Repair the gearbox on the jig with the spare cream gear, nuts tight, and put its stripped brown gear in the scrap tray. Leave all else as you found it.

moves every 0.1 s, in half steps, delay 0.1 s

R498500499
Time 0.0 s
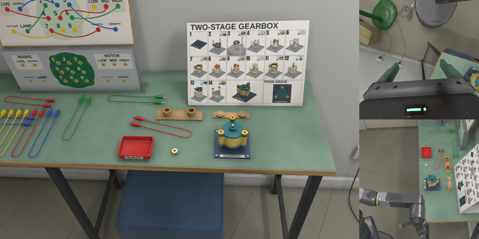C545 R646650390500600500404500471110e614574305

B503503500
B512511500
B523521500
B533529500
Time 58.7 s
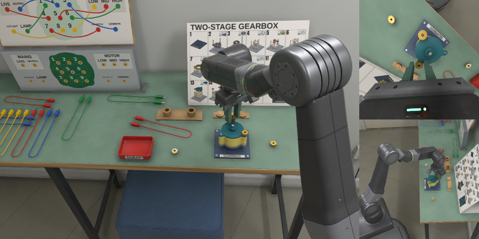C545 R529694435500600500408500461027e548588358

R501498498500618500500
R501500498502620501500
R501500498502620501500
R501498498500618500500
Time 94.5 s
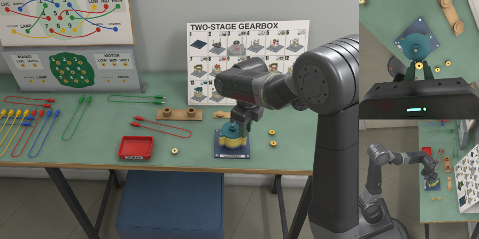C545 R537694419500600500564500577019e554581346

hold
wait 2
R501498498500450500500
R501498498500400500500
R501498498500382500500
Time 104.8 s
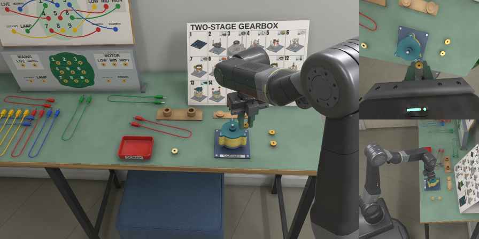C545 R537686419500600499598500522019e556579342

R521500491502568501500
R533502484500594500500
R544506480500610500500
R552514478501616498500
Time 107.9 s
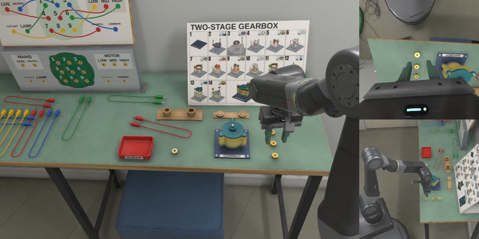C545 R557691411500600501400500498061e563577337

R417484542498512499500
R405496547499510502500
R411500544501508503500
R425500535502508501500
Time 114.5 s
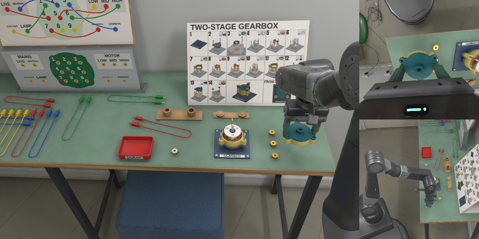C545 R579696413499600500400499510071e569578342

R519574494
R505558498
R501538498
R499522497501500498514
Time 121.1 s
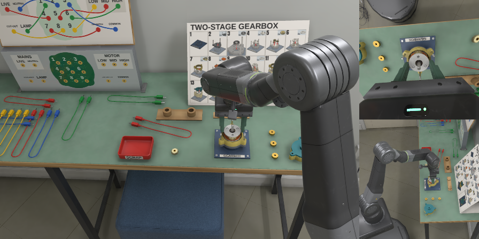C545 R528698426500600500400500509054e549585353

hold
hold
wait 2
R501508498493500501500
R501506498488500501500
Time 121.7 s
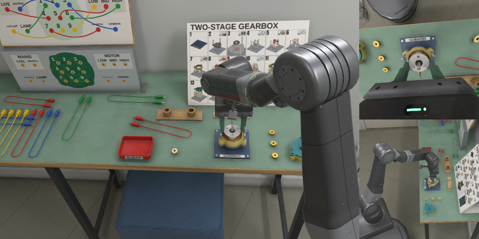C545 R528698426500600500400500509053e549585353

R502506496486500502500
R502506496486500502500
R500506496488500501500
R500504496488500501500
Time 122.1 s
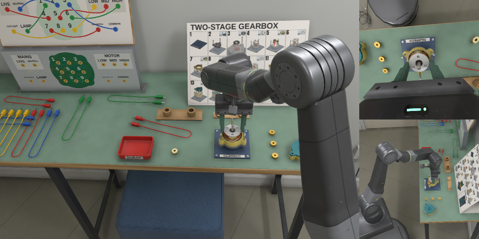C545 R528698426499600491400500509053e548588357

hold
R501504498
R502502496502500501500
R502498496504500500500
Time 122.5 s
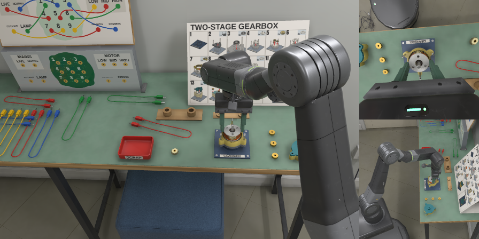C545 R528698426499599487400500509053e548588359

R502496496510500498500
R501492498514500498500
R501484498514498498500
R501474498514500498500
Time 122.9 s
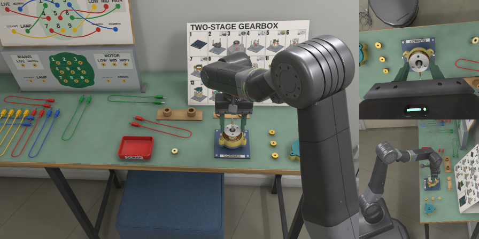C545 R528697426500600495400500508053e549586354

R500456500
R502438501
R501430507
R502432510
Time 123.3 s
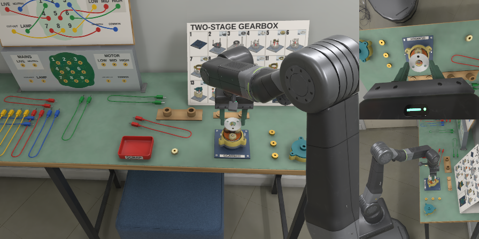C545 R528686426500600500400500509053e552582348

R503450508
R502470505
R501486503
hold
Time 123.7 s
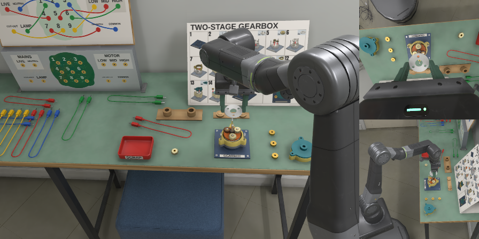C545 R528677428500600500400500509053e553582347

R501498498
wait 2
R513498500
R530498502
R558498506
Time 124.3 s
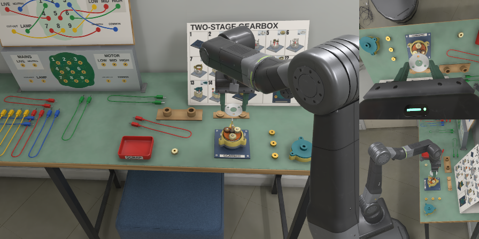C545 R529677429500600500400500509053e553582347

R583498510
R604500514
R613502516
R618506517
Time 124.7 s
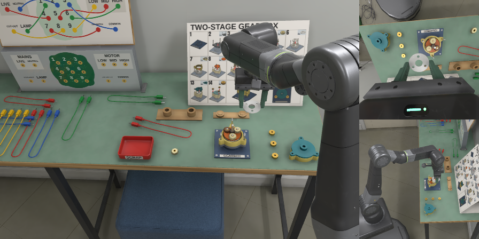C545 R549677432499600500400499509053e561581348

R616516516
R605536515
R591556512
R566572508
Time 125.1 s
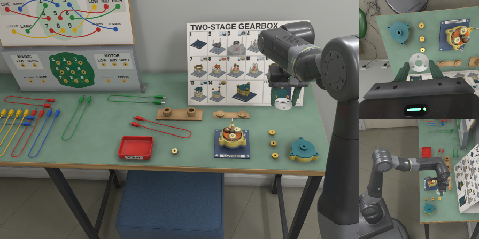C545 R572682435499600500400499509053e568583354

R540584505
R517588502
R504588497
R499576497
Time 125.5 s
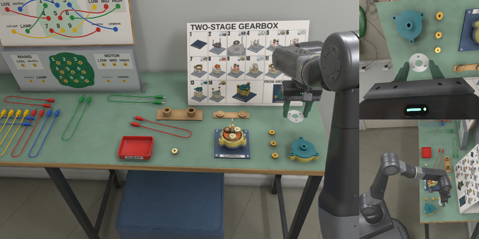C545 R580701437500600499400500509053e569588364

R499560497
R499540497
R499522497500500500514
R499508497500500500509
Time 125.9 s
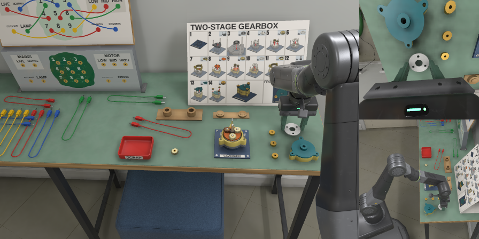C545 R580713436500600500400500509053e569592370

hold
hold
hold
hold
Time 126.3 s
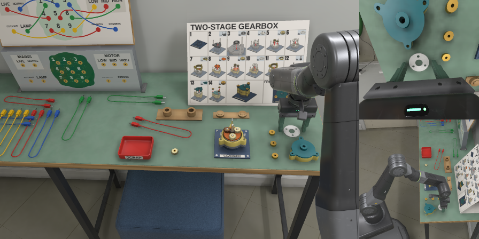C545 R580714436500600500400500509062e569592370

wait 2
R498486499
R498470499
R501444498
R499422497500504500470
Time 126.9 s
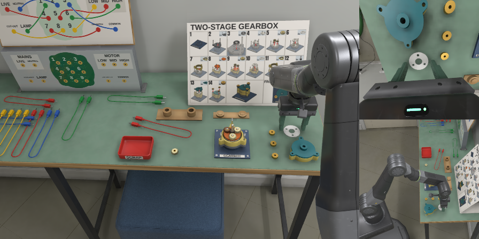C545 R580709436500600499400500509062e569589366

R487412495500526500500
R467416494500554500500
R438436490500580500500
R412460483500598500500
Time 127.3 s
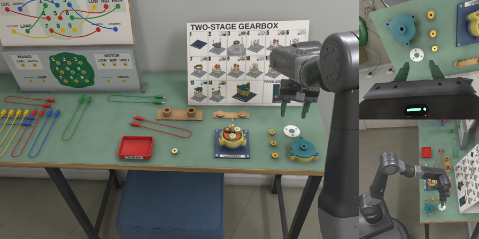C545 R577693436500600500404500529043e568585358

R390480481500606500500
R380492480500606500500
R376498478500606500500
R379500477501606503500
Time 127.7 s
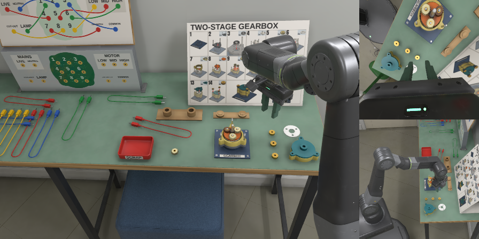C545 R554688432501600500451501587032e560583353

R389500480501606503500
R402500485502604501500
R428500487500590500500
R457498491499570502500
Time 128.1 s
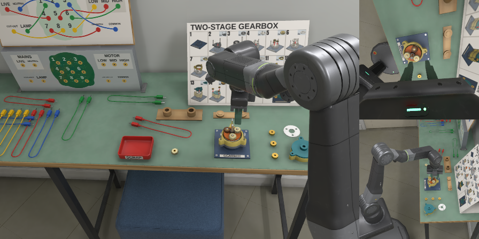C545 R530688429501600500527500596032e551584351

R482498495501540503500
hold
hold
R503498499500500500500
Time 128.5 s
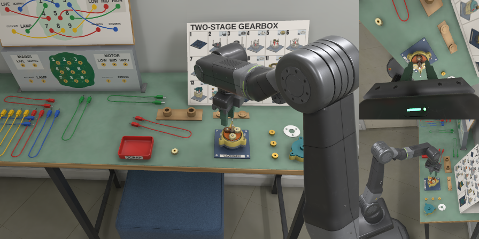C545 R524688427500600500557500582032e549584350

hold
hold
R501510498
R503522499
R503538499
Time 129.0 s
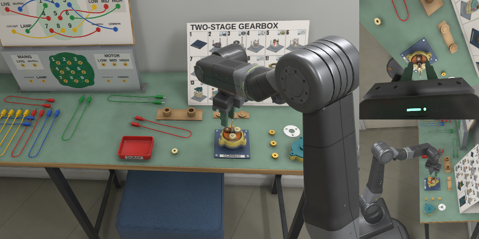C545 R524690428500600500557500582032e549584351

R503546499
R501542498
R501528498
R501512498
